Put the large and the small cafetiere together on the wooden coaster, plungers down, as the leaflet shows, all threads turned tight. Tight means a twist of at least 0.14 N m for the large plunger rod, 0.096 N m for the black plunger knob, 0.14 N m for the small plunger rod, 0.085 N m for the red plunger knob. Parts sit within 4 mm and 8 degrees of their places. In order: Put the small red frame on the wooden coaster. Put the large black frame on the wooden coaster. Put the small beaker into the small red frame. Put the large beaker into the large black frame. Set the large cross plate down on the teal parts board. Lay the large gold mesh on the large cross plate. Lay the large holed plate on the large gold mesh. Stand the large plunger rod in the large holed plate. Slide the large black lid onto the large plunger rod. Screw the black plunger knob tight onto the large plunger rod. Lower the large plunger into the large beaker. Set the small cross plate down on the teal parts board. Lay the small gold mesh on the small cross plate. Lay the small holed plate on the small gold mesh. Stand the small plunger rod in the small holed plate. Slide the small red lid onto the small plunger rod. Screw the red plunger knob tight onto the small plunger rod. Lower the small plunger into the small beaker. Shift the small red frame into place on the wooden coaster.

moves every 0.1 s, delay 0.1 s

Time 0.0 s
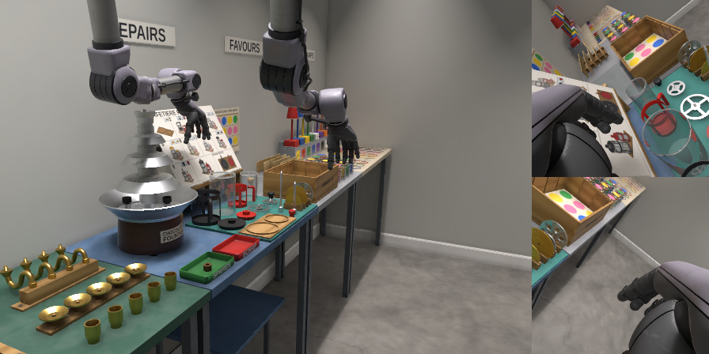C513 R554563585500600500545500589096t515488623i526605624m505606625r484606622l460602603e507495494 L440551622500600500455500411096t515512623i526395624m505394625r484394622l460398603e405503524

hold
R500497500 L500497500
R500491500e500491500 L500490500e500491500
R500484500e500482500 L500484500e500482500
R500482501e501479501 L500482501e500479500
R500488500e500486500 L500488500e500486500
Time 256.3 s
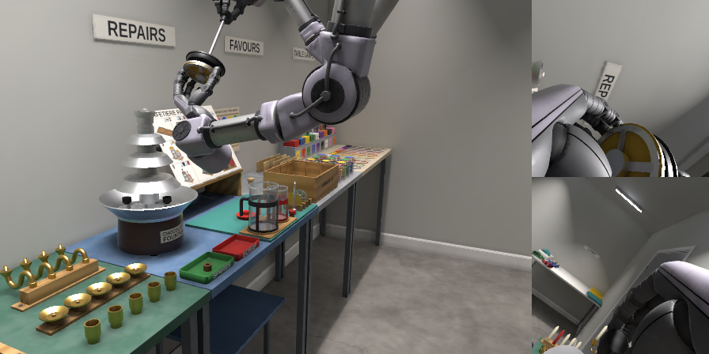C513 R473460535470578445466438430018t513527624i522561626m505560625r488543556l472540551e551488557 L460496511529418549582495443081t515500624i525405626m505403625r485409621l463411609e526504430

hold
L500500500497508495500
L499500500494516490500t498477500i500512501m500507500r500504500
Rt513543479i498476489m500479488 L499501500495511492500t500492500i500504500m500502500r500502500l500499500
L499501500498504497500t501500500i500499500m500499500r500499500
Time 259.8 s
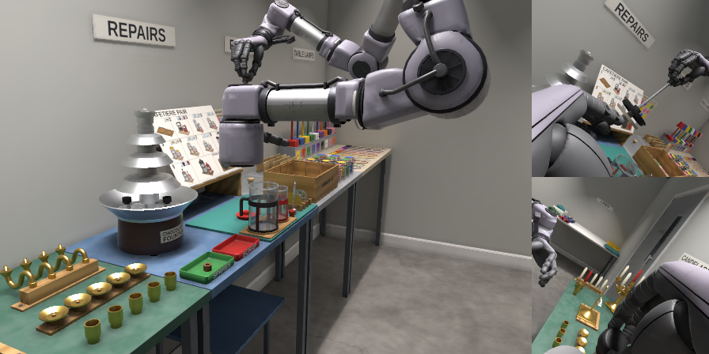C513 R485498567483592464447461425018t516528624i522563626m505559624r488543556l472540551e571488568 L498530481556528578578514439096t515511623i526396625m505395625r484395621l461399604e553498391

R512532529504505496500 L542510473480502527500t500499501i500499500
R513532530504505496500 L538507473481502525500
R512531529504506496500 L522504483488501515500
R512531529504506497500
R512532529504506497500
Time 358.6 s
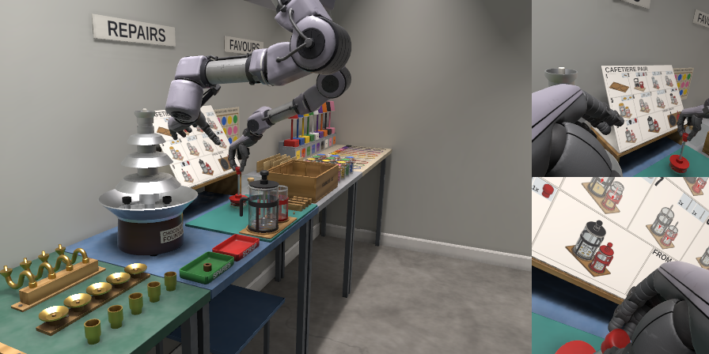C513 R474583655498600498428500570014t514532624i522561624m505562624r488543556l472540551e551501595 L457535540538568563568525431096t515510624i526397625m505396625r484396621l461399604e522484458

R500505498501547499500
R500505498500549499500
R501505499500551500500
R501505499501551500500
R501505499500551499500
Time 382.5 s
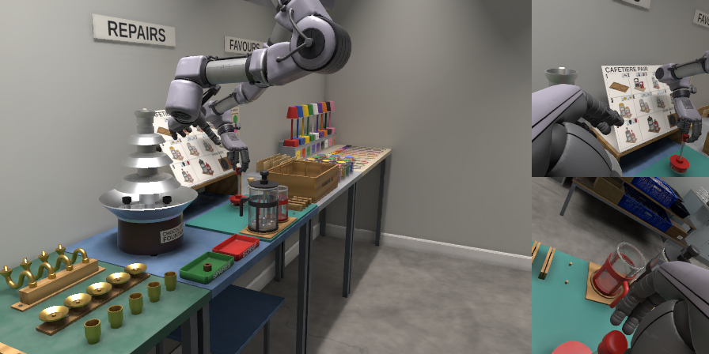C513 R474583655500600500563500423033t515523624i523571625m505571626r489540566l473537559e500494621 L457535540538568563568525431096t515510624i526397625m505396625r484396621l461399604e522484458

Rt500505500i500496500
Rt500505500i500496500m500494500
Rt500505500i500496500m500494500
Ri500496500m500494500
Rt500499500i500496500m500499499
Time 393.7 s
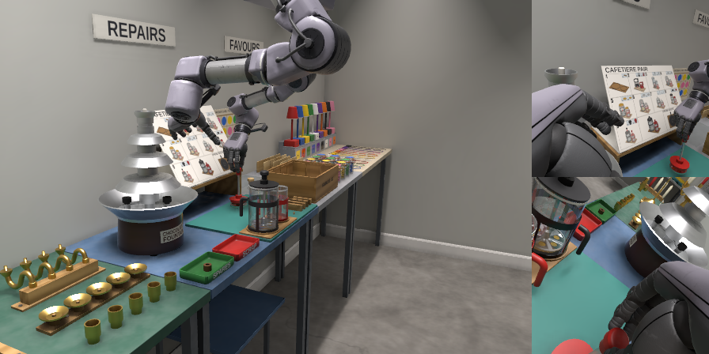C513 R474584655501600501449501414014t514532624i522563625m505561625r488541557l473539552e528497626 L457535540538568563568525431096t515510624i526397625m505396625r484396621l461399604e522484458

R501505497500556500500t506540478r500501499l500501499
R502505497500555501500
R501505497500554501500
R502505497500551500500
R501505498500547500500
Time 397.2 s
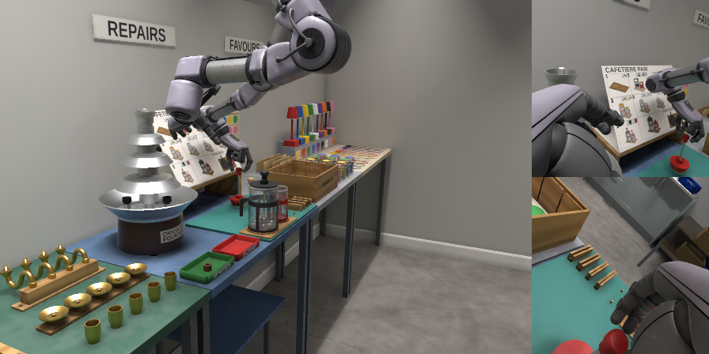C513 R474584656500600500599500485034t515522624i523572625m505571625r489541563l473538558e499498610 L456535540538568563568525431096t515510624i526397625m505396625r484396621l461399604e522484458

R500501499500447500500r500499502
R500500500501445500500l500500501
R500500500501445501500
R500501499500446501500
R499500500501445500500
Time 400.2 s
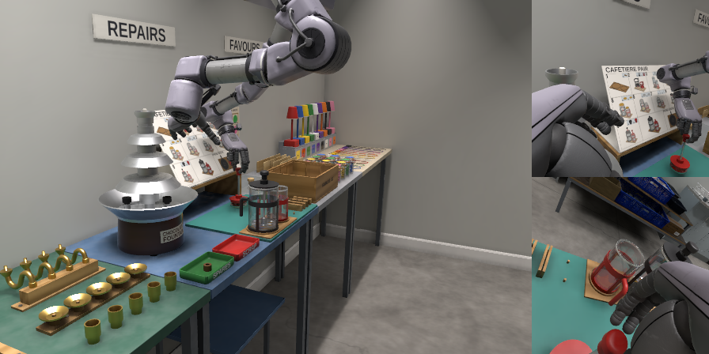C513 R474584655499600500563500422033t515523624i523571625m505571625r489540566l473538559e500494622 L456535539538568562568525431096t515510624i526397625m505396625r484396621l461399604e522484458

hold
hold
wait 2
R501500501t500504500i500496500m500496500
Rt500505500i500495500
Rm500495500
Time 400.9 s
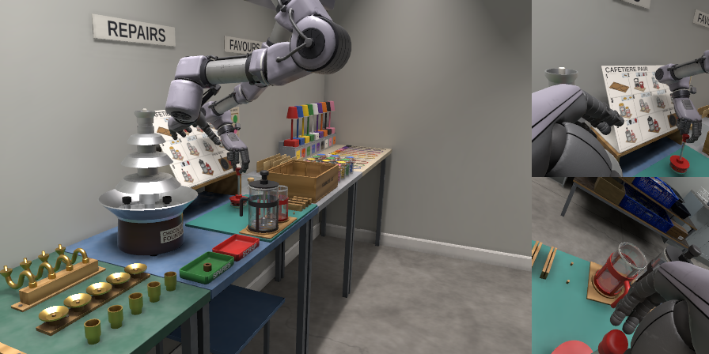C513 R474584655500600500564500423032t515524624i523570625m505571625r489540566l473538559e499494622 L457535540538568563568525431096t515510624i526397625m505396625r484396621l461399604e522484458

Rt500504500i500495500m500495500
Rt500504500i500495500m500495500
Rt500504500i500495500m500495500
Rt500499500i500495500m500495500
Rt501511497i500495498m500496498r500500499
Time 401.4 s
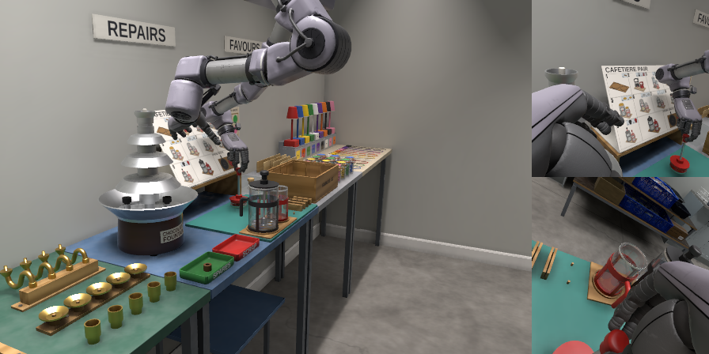C513 R474584656500600500564500423019t515529625i522563626m505563625r489540566l473538559e499494622 L457535540538568563568525431096t515510624i526397625m505396625r484396621l461399604e522484458

Rt503528489i499488495m500489494r500500497l500500498
Rt506542479i499482492m500483491
R500501499500508500500t506541478i498480491m500481490r500500497l500500497
R500504498500519500500t506540479i498479491m500480490r500500497
R502505499500533500500l500500498
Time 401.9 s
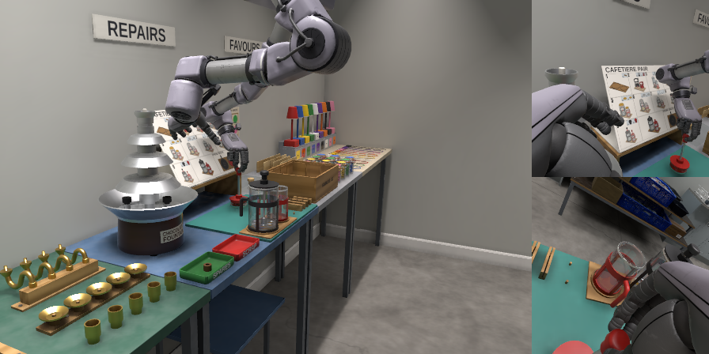C513 R474584655500600500560500420014t515532623i522561625m505562625r489540563l473538557e499494622 L456535540538568563568525431096t515510624i526397625m505396625r484396621l461399604e522484458

R502504498500546501500r500500497l500500498
R502504498500552501500r500500497l500500498
R501505498500554500500
R500505498500555500500r500501498l500501498
R501504497500555501500
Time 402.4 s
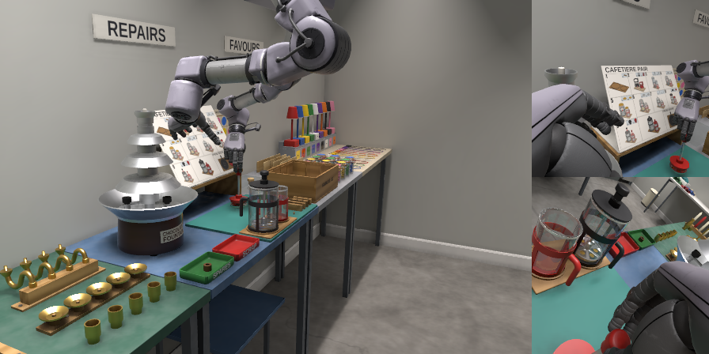C513 R474584656501600501483501401014t515532624i522561625m505562625r489540559l473538554e519496627 L457535540538568563568525431096t515510624i526397625m505396625r484396621l461399604e522484458

R502505497500554501500
R502505498500554501500r500501499l500501498
R502505498500555501500
R502505498500555501500
R501505498501551500500r500501499l500501499
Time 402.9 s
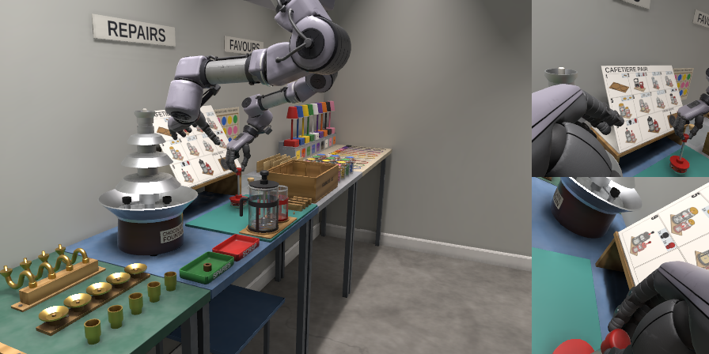C513 R474584655501600500407501463014t514532624i522561625m505562625r488542557l472539552e548497620 L457535540538568563568525431096t515510624i526397625m505396625r484396621l461399604e522484458

R501505498501547500500
R502505498501543500500
R502505499501542500500
R501505498501541500500
R501505498501541500500
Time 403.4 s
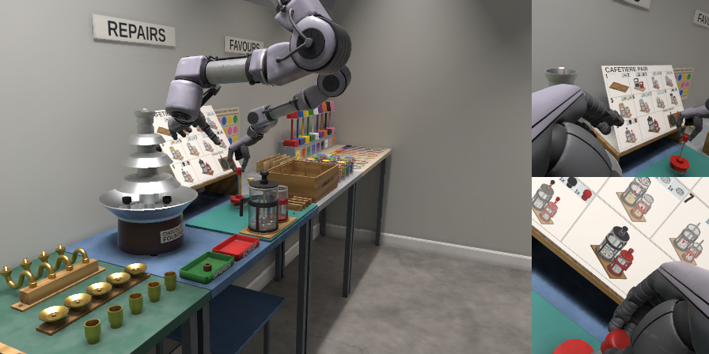C513 R474584656500600499411500546014t514532624i522561625m505562625r488542556l472540551e552500600 L457535540538568563568525431096t515510624i526397625m505396625r484396621l461399604e522484458

R501505498501541500500
R501505498500542499500
R501505499500547499500
R501505499501552499500
R502505499501553499500
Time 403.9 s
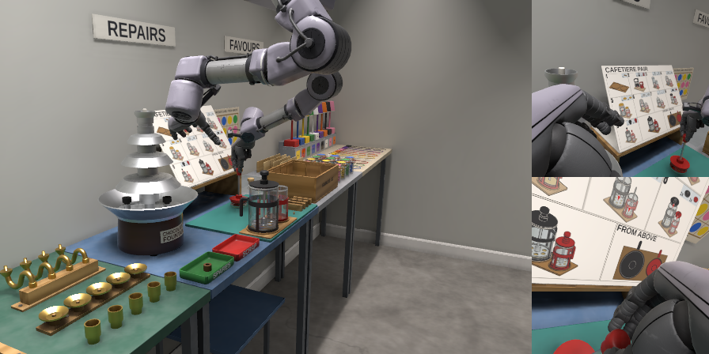C513 R474584656499600499471501596014t514532623i522561625m505562625r488542556l472540551e542503588 L457535540538568563568525431096t515510624i526397625m505396625r484396621l461399604e522484458

R502505499500555499500
R502504499500555499500
R502504498499554499500
R502504498499554499500
R502504498499554498500
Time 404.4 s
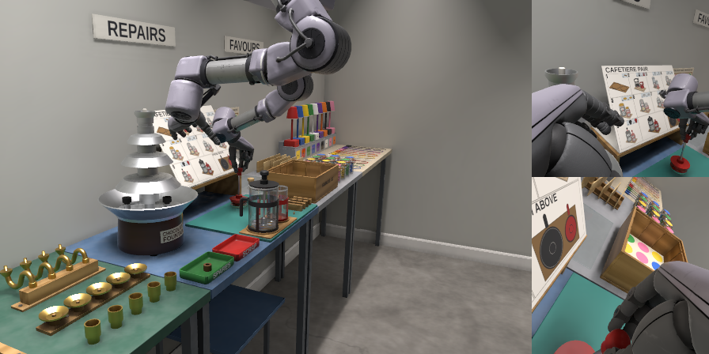C513 R474584656498600500565501576014t514532624i522561625m505562625r488542556l472540551e519504591 L456535540538568563568525431096t515510624i526397625m505396625r484396621l461399604e522484458

R502504498499555498500
R502504498499554499500
R501502498499545499500
R501500499499533499500t505533485i499483493m500484492
R500499499499519500500t502513496i499493498m500494498
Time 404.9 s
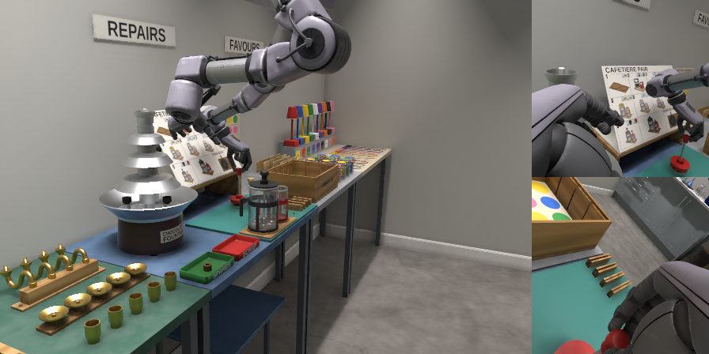C513 R474584656500600501600500492014t514532624i522561625m505562625r488542556l472540551e500499607 L456535540538568563568525431096t515510624i526397625m505396625r484396621l461399604e522484458

R500499500499507500500t500499500i500501500m500499500
Rm500501500
Ri500501500
Rt500501500i500501500m500501500
Rt500499500i500502500m500502500
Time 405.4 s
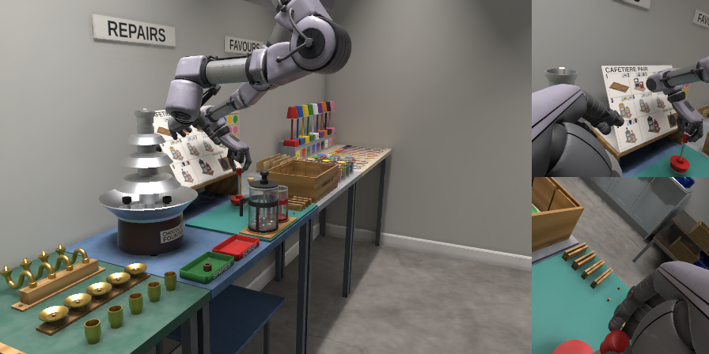C513 R474584656500600500597500475019t514529624i522563625m505564625r488542556l472540551e498497611 L457535540538568563568525431096t515510624i526397625m505396625r484396621l461399604e522484458

Rt500493500i501507500m500507500r500499502l500499502
Rt501491500i501509500m500509500r500499505l501498505
Rt501494500i501506500m500506500r500497506l501498506
Rt501498500i500502500m500501500r500498506l500498505
Rt500501500r500499505l500499504
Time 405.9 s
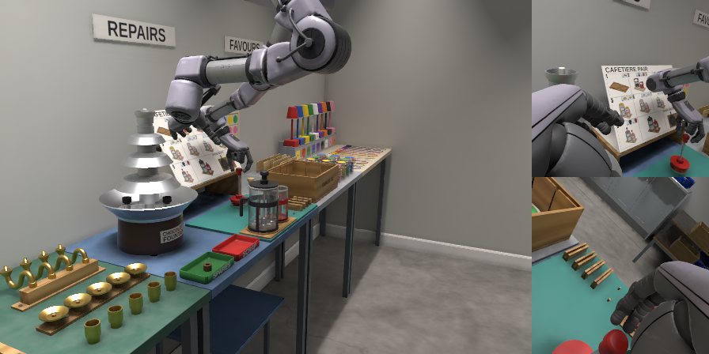C513 R474584656500600500597500475035t515522624i523572625m505572625r489540561l473538556e498497611 L457535540538568563568525431096t515510624i526397625m505396625r484396621l461399604e522484458

R500501500500498500500
R500501500500480500500l500500502
R500501500500459500500r500500501
R500501498500448500500
R499500499501445500500
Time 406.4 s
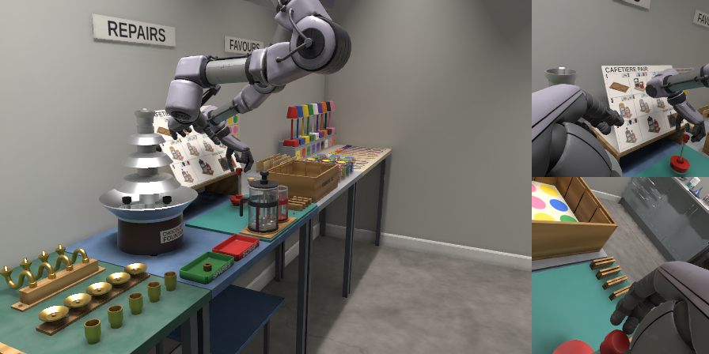C513 R474584656500600499599500514033t515523624i523571625m505571625r489540565l473537559e502500606 L457535540538568562568525431096t515510624i526397625m505396625r484396621l461399604e522484458

R499500500501445500500
R500500499500446501500
R500500499500445501500
R500500499501446501500
R500500500501445501500
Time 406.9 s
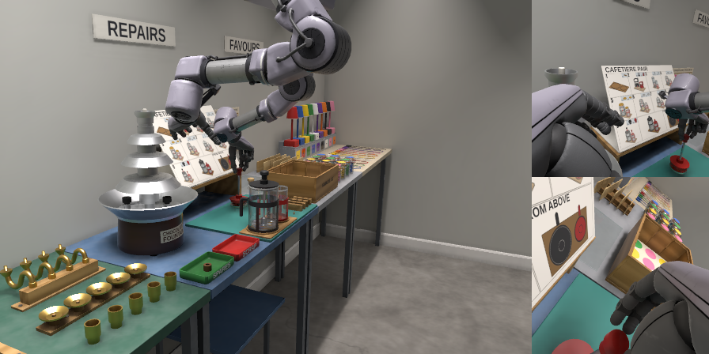C513 R474584656500600499540501591033t515523624i523571625m505571625r489540566l473537559e522505590 L457535540538568562568525431096t515510624i526397625m505396625r484396621l461399604e522484458

R501500500500446501500
R500500500500446501500
R500499499500447501500
R500499500500452501500
R500499500500457502500
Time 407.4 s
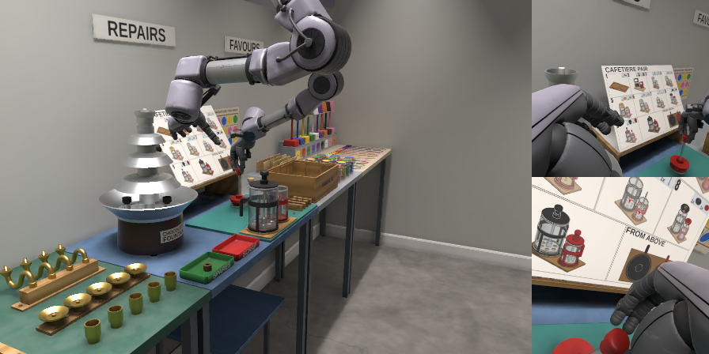C513 R474584655501600500446501584033t515523624i523571625m505571625r489540566l473537559e545503590 L457535540538568563568525431096t515510624i526397625m505396625r484396621l461399604e522484458

R499499501500459501500
R500499500500459501500
R500499500499459501500
R501500500499456500500
R499499500499453500500
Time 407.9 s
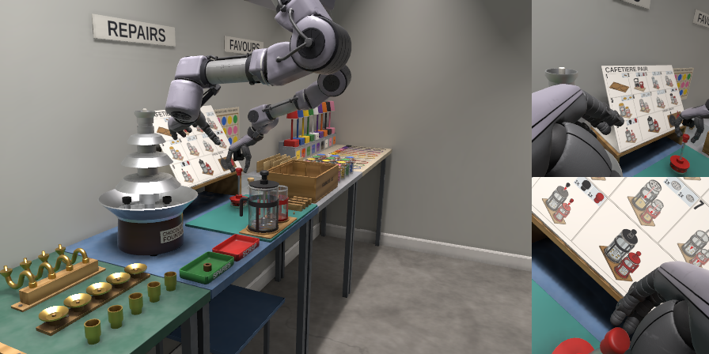C513 R474584655501600501403501523033t515523624i523571625m505571625r489540566l473537559e553499603 L457535540538568563568525431096t515510624i526397625m505396625r484396621l461399604e522484458

R499498500499449501500
R499498500499447501500
R499498501499446500500
R499499500498445500500
R499499500498445500500
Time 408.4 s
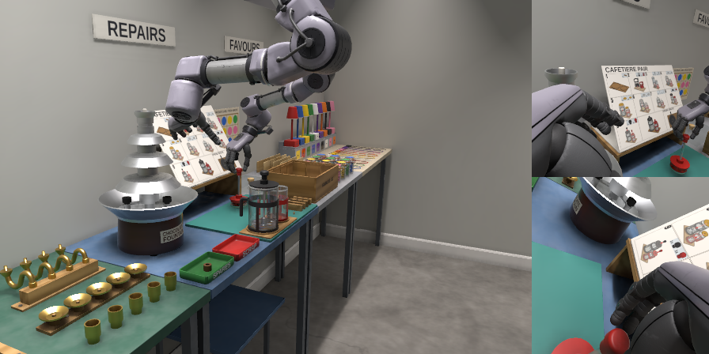C513 R474584655500600502424501434033t515523624i523571625m505571625r489540566l473537559e543497623 L457535540538568563568525431096t515510624i526397625m505396625r484396621l461399604e522484458

R500499500499445499500
R500499500500445499500
R499499500499445499500
R499499500499446498500
R499499500500446498500
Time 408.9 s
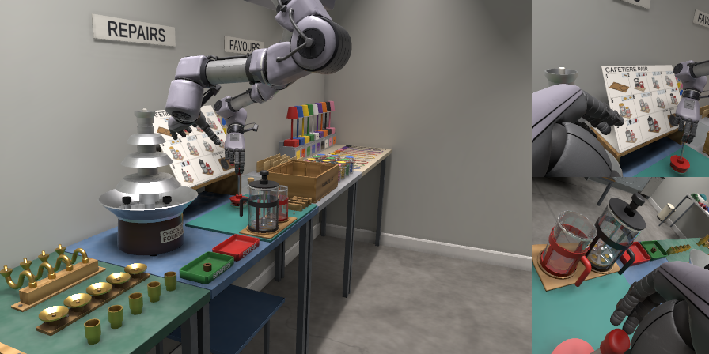C513 R474584656499600500516500401033t515523624i523571625m505571625r489540566l473537559e513495627 L457535540538568563568525431096t515510624i526397625m505396625r484396621l461399604e522484458

R499499499500454499500
R499499499500475499500
hold
hold
hold
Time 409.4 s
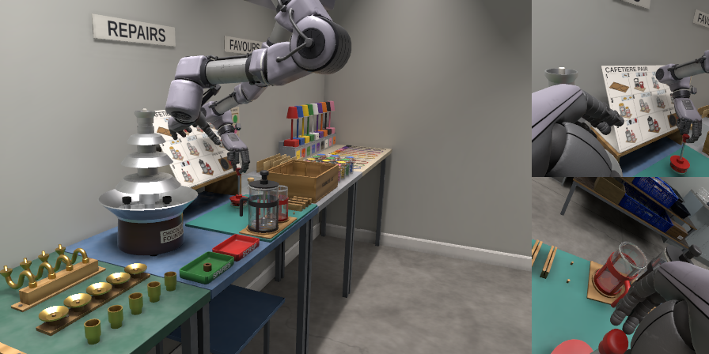C513 R474584656500600500564500423033t515523624i523571625m505571625r489540566l473537559e499494622 L457535540538568563568525431096t515510624i526397625m505396625r484396621l461399604e522484458

Rt500502500i500498500m500498500
Rt500504500i500496500m500495500
hold
Rt500504500i500496500m500495500
Rt500503500i500496500m500495500
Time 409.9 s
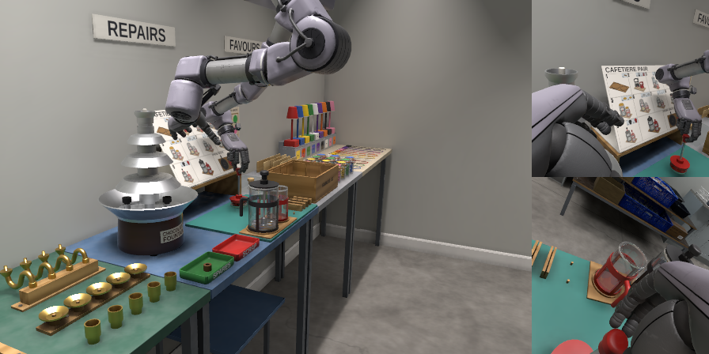C513 R474584656500600500563500423026t515526624i522568625m505567625r489540566l473537559e499494622 L457535540538568563568525431096t515510624i526397625m505396625r484396621l461399604e522484458

Rt500503500i500496500m500495500
Rt500503500i500496500m500495500
Rt500501500i500496500m500495500
Rt500499500i500496500m500501500
Rt501513496i500495498m500495497l500500499
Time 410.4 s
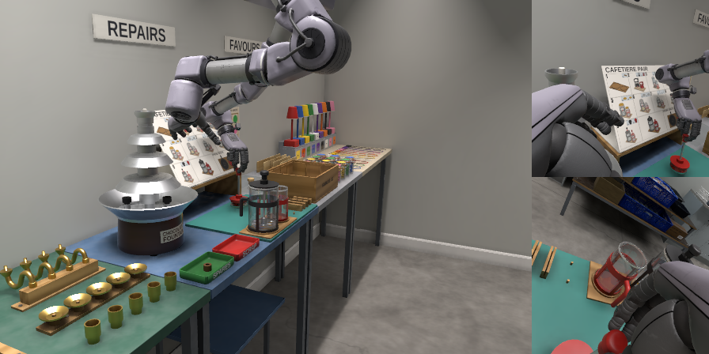C513 R474584656500600500563500423019t515528625i522562625m505561626r489540566l473537559e499494622 L457535540538568563568525431096t515510624i526397625m505396625r484396621l461399604e522484458

Rt503530489i499489496m500488494r500500497l500500498
Rt504537484i499485494m500483492l500500497
R500501500500504500500t503529488i499486495m500486493r500500497
R501503499500513500500m500485493r500500497l500500498
R502505499500525500500t504531487i499484494m500483492l500500498
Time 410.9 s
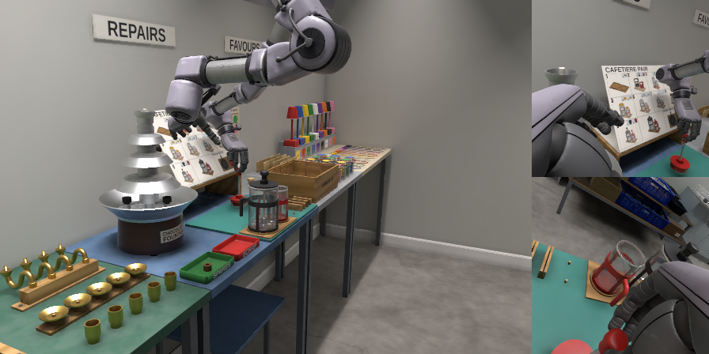C513 R474584656500600500560500420015t514531623i522562625m505561625r489540563l473537557e499494622 L457535540538568563568525431096t515510624i526397625m505396625r484396621l461399604e522484458

R502505498500539500500t505534484i499482493m500482491r500500497l500500498
R502505498500548500500t506538481i498480492m500480490r500501497l500500498
R503505498500552500500t506540479i498479491m500479489l500501498
R503504498500551501500t506539480r500501498l500501498
R502505498500552501500r500501498l500501498
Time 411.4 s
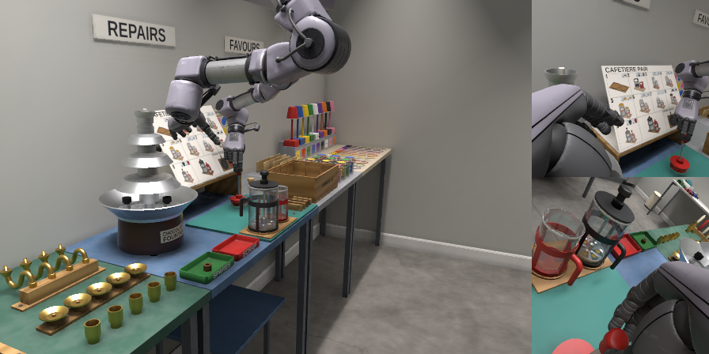C513 R474584656501600501486501401014t514532623i522562625m505561624r488541558l473538554e514495627 L456535540538568563568525431096t515510624i526397625m505396625r484396621l461399604e522484458

R502505498500552501500
R502505498500551501500
R503505498499551501500m500480490r500501499l500501499
R502505498499552500500
R502505498500552500500
